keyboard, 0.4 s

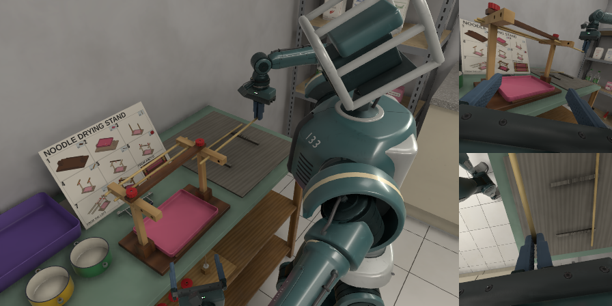R 102 689 1143, 0 100 0, -81 0 59, 6. L -101 809 578, -23 -12 97, 97 3 23, 110. Base. Camera 932, -1 60 80, 100 1 0

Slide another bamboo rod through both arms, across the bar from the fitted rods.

R> a46 s64 x6
